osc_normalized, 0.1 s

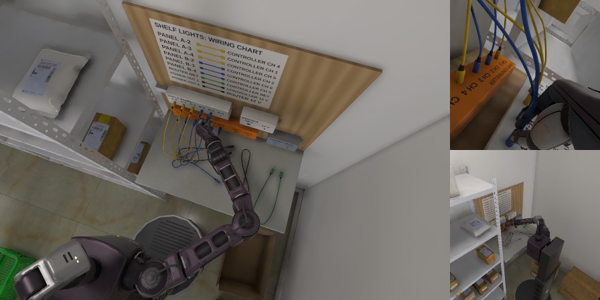R 659 -107 1063, 97 9 -22, -10 100 1, 0, tips 12 29 105, 14 44 106, 5 36 58, -8 35 51, -18 34 46. Base. Camera 250 -313 1977, 31 10 -94, 31 -95 1

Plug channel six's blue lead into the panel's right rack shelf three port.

[-0.007, -0.015, -0.002, -0.002, 0.005, -0.057, 1.00, 0.000, 0.000, 0.000, 0.000, 0.000, 0.000, 0.000, 0.006, -0.006, 0.000, 0.000, 0.000, 0.000, 0.000, 0.000, 0.000, 0.000, 0.000]
